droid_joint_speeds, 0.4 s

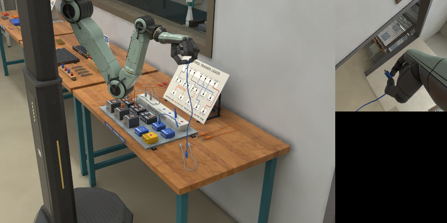R joints 58 27 136 -7 -95 -13, 367 -501 497, 8 -55 -83, 54 -68 50, 0, tips 23 42 129, 25 67 131, 8 54 76, -14 52 67. Torso joints 695. Base. Camera -577 -1845 1078, 48 76 -44, 85 -53 1

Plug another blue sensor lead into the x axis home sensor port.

[0.00, 0.00, 0.00, 0.00, 0.00, 0.00, 1.00, 0.000, 0.000, 0.000, 0.000, 0.000, 0.000, 0.000, 0.000, 0.000, 0.000, 0.000, 0.000, 0.000, 0.000, 0.000, 0.000]
